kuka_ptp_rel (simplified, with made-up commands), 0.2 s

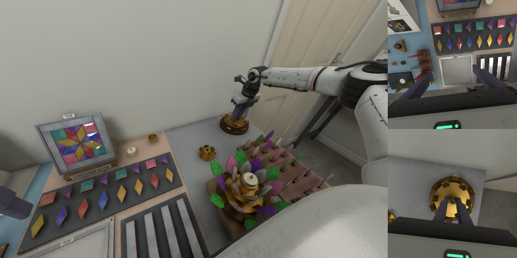R joints 106 60 -122 67 -76 65 6, 564 -506 47, 21 0 -98, -5 -100 -1, 26. L joints 119 64 -93 120 -66 103 -121, 350 269 219, 0 0 -100, 0 -100 0, 128. Torso joints 308. Base. Camera 146 -38 477, 67 -33 -66, -44 -90 0

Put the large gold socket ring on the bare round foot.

R: PTP_REL {A1 -0.56, A2 -0.06, A3 0.01, A4 -0.11, A5 0.02, A6 -0.52, A7 -0.04}
R: GRIP(12.1)
